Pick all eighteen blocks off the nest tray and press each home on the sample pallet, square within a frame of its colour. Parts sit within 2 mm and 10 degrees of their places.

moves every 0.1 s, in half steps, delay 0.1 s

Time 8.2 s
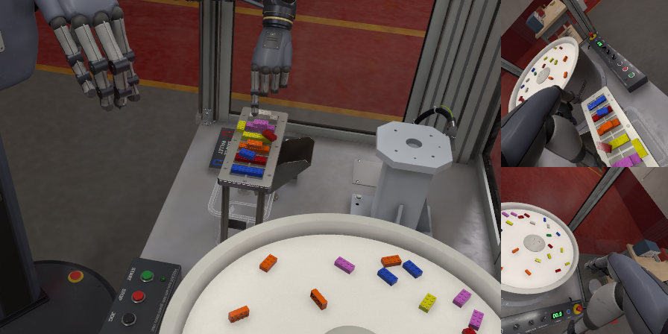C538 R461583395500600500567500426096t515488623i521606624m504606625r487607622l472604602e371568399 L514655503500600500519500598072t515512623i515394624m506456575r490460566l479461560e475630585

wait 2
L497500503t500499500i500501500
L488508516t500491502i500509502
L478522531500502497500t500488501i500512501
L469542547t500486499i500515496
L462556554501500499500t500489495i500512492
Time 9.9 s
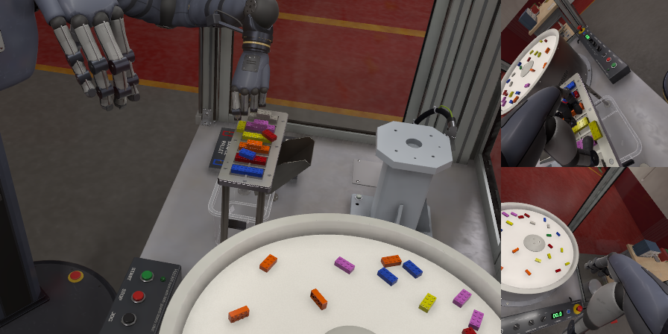C538 R461583395500600500567500426096t515488623i521606624m504606625r487607622l472604602e371568399 L505675516501600500519499598024t516481606i516426607m506456574r490460566l479461560e458650590

L501538499
L501540501
L500532503
L500524500
L499518499
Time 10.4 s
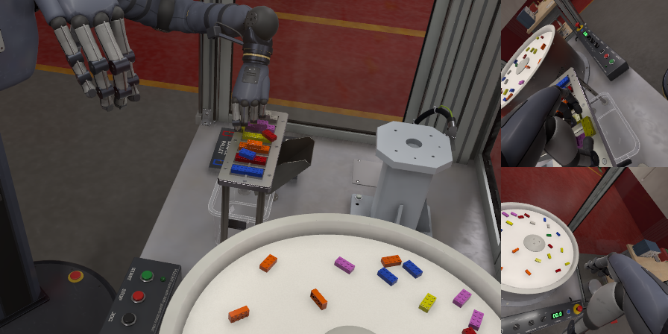C538 R461583395500600500567500426096t515488623i521606624m504606625r487607622l472604602e371568399 L505683516501600500519499598025t516481607i516426607m506456575r490459566l479461560e456652590

hold
hold
hold
L500500500t500495500i500505500
hold
Li500505500
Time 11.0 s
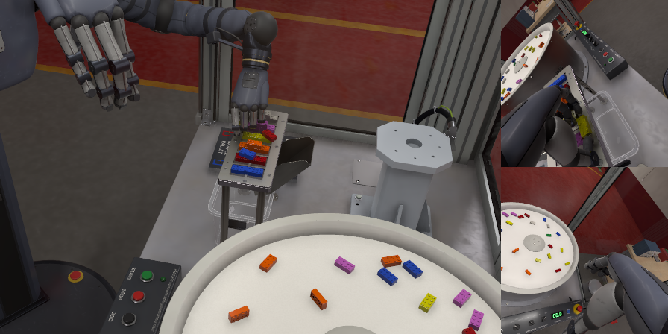C538 R461583395500600500567500426096t515488623i521606624m504606625r487607622l472604602e371568399 L505686516501600500519499598024t517480607i516427607m506456575r490459566l479461560e455653589

Li500505500
Lt501498500i501505500
Lt500502500i500501500
Lt500498499i500502499m500500499r500500499l500500499
Lt500494498i501505498m500500497r500500497l500500497
Lt500492498i501507497
